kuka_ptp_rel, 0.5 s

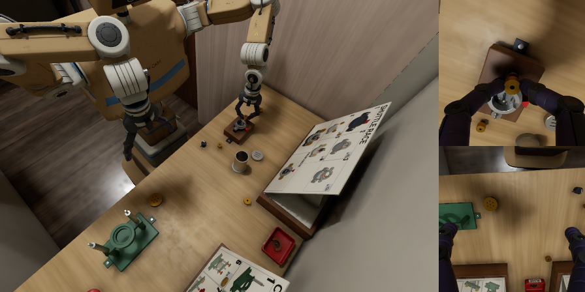R joints 146 16 -116 97 -76 50 75, 368 -175 285, 0 0 -100, 0 100 0, 126, tips 0 -74 146, 0 74 147. L joints 121 29 -126 106 -63 18 13, 398 256 83, 0 -1 -100, 87 49 0, 14, tips 0 16 146, 0 -15 146. Torso joints 441. Base. Camera 736 -299 832, -35 41 -85, 70 71 6

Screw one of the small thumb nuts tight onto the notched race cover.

R: PTP_REL {A1 0.03, A2 0.03, A3 0.03, A4 0.06, A5 -0.01, A6 0.00, A7 0.04}
L: PTP_REL {A1 0.74, A2 -0.41, A3 -1.10, A4 0.45, A5 0.92, A6 0.15, A7 -58.59}
L: GRIP(0.0)
L: SET_index({index_x 0.0, index_y -0.6, index_z 1.2})
